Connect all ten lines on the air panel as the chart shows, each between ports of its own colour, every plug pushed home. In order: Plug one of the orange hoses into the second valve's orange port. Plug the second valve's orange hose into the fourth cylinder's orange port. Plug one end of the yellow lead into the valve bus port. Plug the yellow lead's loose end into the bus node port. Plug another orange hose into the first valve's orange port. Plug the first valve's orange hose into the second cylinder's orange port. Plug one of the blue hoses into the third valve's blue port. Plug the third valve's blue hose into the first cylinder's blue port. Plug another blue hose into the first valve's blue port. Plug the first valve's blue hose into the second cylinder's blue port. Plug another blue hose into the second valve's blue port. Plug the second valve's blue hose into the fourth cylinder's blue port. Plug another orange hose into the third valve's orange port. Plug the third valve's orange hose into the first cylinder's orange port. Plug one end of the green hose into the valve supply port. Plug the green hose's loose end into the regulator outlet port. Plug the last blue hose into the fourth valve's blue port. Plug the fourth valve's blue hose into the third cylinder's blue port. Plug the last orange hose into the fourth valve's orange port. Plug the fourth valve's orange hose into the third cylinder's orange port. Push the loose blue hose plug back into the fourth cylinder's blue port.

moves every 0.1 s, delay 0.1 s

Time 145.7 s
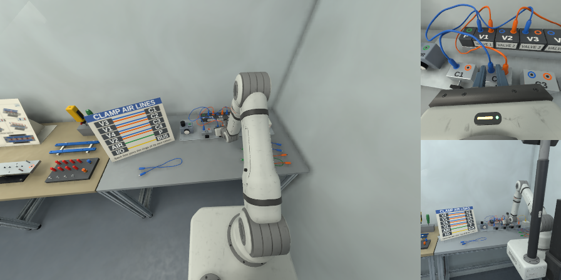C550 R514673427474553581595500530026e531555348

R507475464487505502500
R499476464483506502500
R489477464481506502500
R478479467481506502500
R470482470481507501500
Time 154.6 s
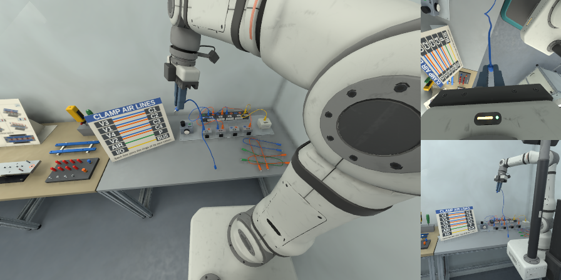C550 R477569344478597486553500415011e535513270

R540535514
R532535526501500498500
R525533536
R518530544501500498500
R514527549
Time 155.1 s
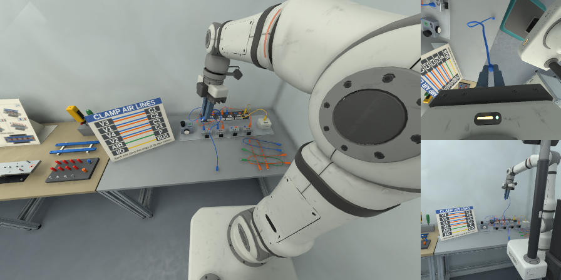C550 R497586354481597488552500415011e535513273

R511524551502500499500
R509523552
R507522551501501499500
R507521548
R504514531
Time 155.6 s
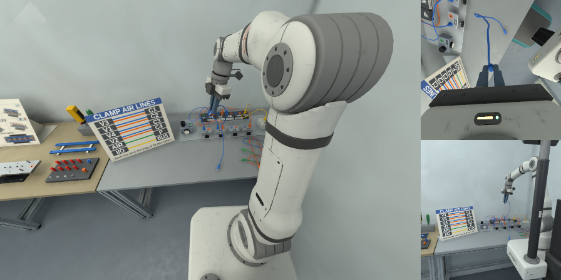C550 R503599380482598489552499415012e531518298

hold
hold
hold
R500501502
hold
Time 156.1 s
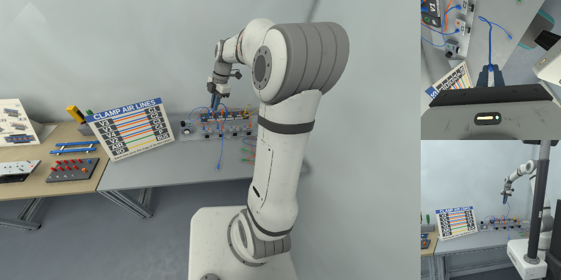C550 R504602387482598489552500414012e530521305

hold
hold
hold
hold
R502509518503495495500
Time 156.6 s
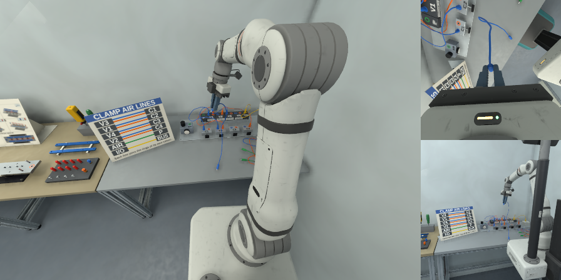C550 R504603388482598489552500414012e530521305

R505518537507490490500
R505524547509488488500
R505523546510488488500
R506522545511488488500
R506523546511488488500
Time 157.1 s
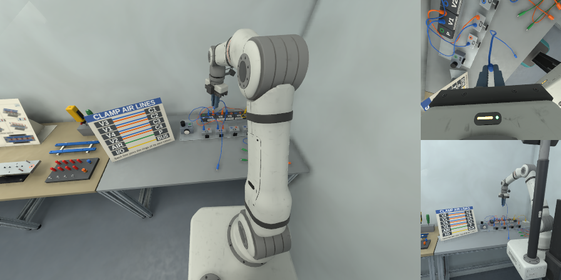C550 R506610402496600497563500422012e526527317

R506523546512488489500
R506523545513487490500
R506523544513487490500
R506524544513488491500
R506524544513488491500
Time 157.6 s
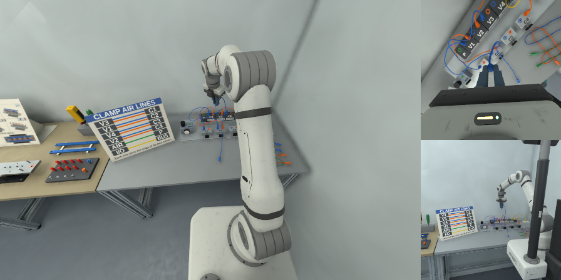C550 R509624429516597521580500440012e521537331

R506524544514488492500
R506526543515487493500
R506528541515487493500
R505531537514488494500
R504532532514489495500
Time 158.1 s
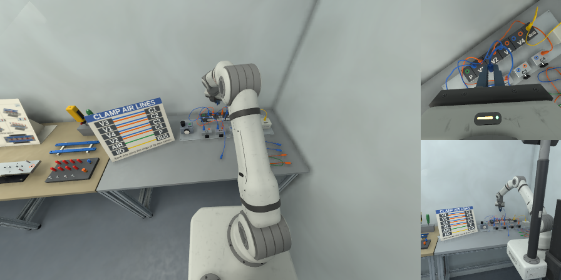C550 R512638451521586547591499460012e519548341

R502532523511492497500
R501529515507494498500
R501524509
R501520506
R500511503
